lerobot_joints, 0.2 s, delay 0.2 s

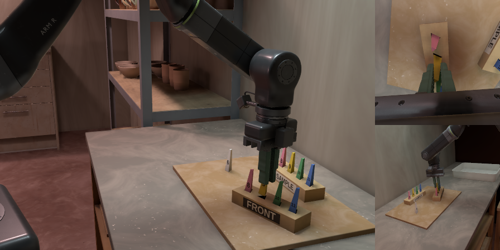R joints 11 55 70 0 57 -104, 622 -178 90, -3 0 -100, 100 6 -3, 11. Torso joints 487. Base. Camera 37 -722 427, 55 79 -28, 82 -57 0
{"j1.pos": 11.1, "j2.pos": 54.5, "j3.pos": 69.8, "j4.pos": -0.3, "j5.pos": 57.4, "j6.pos": -104.2, "grip.pos": 10, "t1.pos": 487.3, "forward.pos": 0.0, "left.pos": 0.0, "turn_left.pos": 0.0}

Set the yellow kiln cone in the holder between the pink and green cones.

{"j1.pos": 11.0, "j2.pos": 55.4, "j3.pos": 70.2, "j4.pos": -0.2, "j5.pos": 55.9, "j6.pos": -104.2, "grip.pos": 8, "t1.pos": 487.4, "forward.pos": -0.1, "left.pos": 0.1, "turn_left.pos": 0.0}
